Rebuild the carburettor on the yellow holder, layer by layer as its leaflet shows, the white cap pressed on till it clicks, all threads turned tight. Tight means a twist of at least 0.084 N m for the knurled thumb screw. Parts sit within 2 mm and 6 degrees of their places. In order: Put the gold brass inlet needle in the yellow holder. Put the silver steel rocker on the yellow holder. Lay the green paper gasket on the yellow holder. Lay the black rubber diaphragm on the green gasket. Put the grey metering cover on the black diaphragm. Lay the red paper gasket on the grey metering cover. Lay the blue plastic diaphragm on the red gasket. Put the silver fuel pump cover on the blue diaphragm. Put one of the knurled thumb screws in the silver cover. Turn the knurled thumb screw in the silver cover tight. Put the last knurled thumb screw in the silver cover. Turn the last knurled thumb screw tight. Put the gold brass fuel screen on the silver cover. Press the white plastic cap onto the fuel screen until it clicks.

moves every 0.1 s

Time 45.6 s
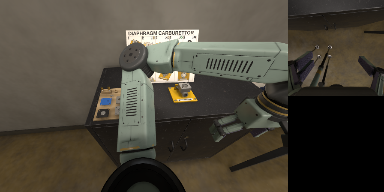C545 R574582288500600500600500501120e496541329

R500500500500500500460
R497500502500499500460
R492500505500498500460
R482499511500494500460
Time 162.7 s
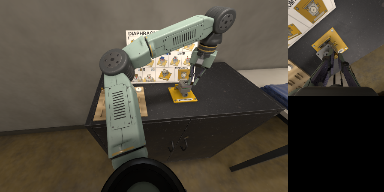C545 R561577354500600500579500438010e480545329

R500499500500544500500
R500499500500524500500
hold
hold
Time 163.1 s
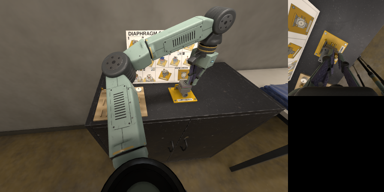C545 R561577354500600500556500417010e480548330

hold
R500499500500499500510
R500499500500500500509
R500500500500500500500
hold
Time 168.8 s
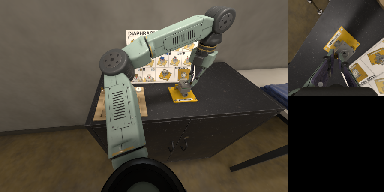C545 R561577354500600500436500577010e479545329

R500500500500555500500
R501500500500556500500e500500500
R501500500499555500500e501499500
R501500500499555500500e501498500
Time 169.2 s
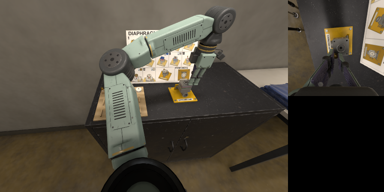C545 R561577354500600500509500600010e480545329

R500500500500556500500e501498500
R500500500500555500500
R500500500500555500500e501500500
R500500500500555500500e501499500
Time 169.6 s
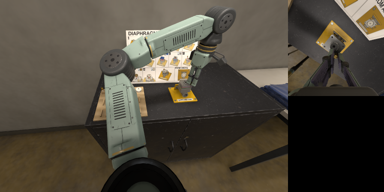C545 R561577354500600500577500564010e480545329

R500500500500555500500
R500500500500556500500e501499500
R500500500500555500500
R500500500500554500500e500495498
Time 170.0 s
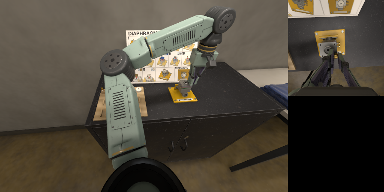C545 R561577354500600500600500491010e480546329

R500500500500556501500e500497499
R500500500500556500500
R500500500500556500500
R500499500500544500500
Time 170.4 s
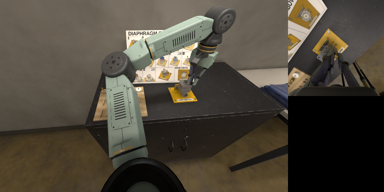C545 R561577354500600500564500424010e480548330

R500499500500523500500
hold
hold
hold
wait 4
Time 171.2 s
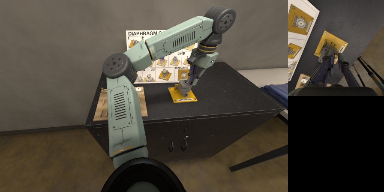C545 R561577354500600500555500417010e481549330

R500498500500500500510
R500498500500500500509
R500499500
hold
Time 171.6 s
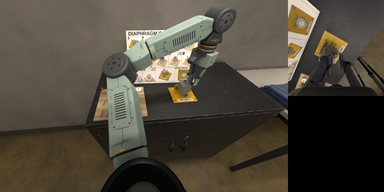C545 R561577354500600500555500417019e481549330

R500501500500488500500
R500500500500468500500
R500500500500452500500
R500500500500446500500
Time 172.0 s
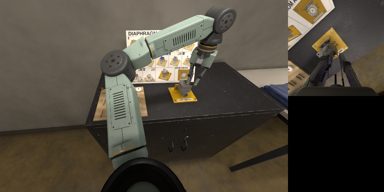C545 R561577354500600500588500452019e480546329

R500500501500444500500
R500500501500446500500e497482491
R500500501500446500500
R500499500500445500500
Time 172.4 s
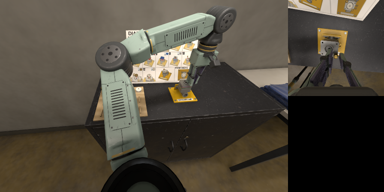C545 R561577354499600500596501528019e479539326

R500499500500446500500e499489494
R500500500501445500500e499496498
R500500500501445500500
R500500500500445500500e499500500
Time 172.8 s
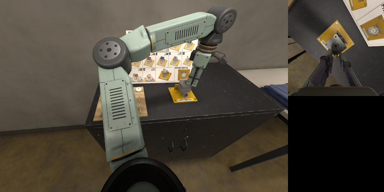C545 R561577354499600500548500588019e479536324

R499499500500446500500e499501500
R499501501500445500500e499505502
R499500501501444500500e499500499
R500500500501444500500e499503501
